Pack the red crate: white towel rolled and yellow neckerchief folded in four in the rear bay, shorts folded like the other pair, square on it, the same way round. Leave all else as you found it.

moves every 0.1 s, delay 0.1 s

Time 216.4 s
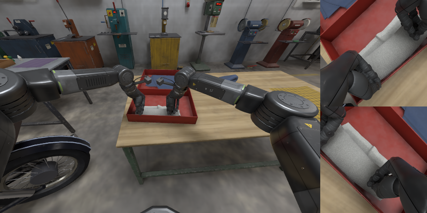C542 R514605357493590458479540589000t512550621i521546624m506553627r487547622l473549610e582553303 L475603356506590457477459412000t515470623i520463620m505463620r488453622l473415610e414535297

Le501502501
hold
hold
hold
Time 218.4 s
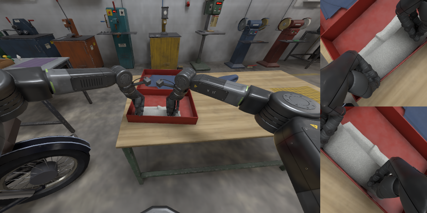C542 R513605352493590458479540589000t512550621i521546624m506553627r487547622l473549610e585552301 L475602351507591458477461411000t515465623i520458622m505459621r488453622l473416610e411532294

R499499489 L499508483t501492498i500503499m500498502l500499500
R499499489 L498508483t501497500i501501500m499497502l500499500
R500499490 L498508483t501499500i501500500l500498500e493497495
R500499490 L499508483e496497497
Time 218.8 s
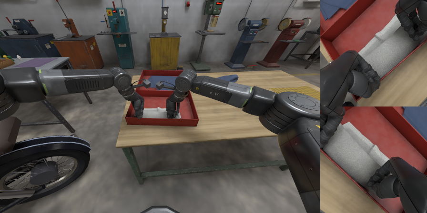C542 R513605348493590458479540589000t512550621i521546624m506553627r487547622l473549610e587552300 L475602346507591458477461411000t515466623i521457623m505457623r488453622l472414610e408531292

R500500489 L499508483
R500500489 L499508484l500499500
hold
L499507492l500498499
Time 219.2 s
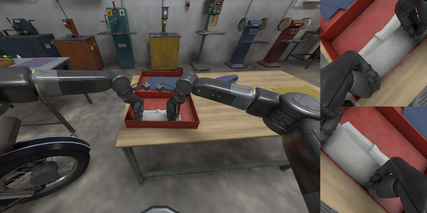C542 R513606344493590458479540589000t512550621i521546624m506553627r487547622l473549610e589552300 L475603342507591458477461411000t515467623i521457623m504456624r488453622l472412610e406529291

hold
hold
hold
hold
hold
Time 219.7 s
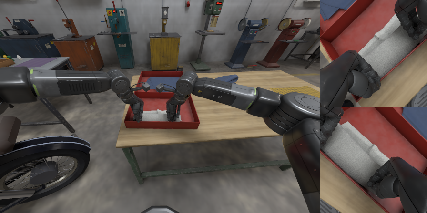C542 R513605344493590458479540589000t512550621i521546624m506553627r487547622l473549610e590552299 L475603341507591458477461411000t515467623i521457623m504456624r488453622l472413610e406529291

R499499498 L499508494
hold
R500498498
hold
R500499499
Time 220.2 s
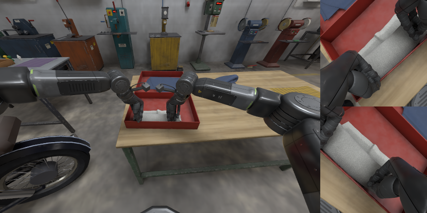C542 R513605343493590458479540589000t512550621i521546624m506553627r487547622l473549610e590552299 L475603341507591458477461411000t515467623i521457623m504456624r488453622l472413610e406529291

hold
R499499498 L499507492
R500499495 L499507489
R500498493 L499508487
R500498492 L499507486
R500497494 L499506489
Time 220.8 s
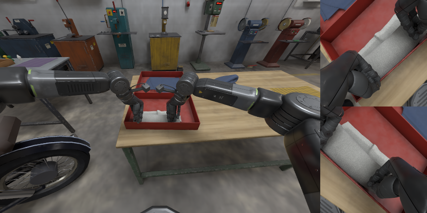C542 R513605342493590458479540589000t512550621i521546624m506553627r487547622l473549610e591552299 L475603340507591458477461411000t515467623i521457623m504456624r488453622l472413610e405529290

R500495497 L499503493
R500492500 L499500497
R499492501 L499497498
R499489502 L499492503
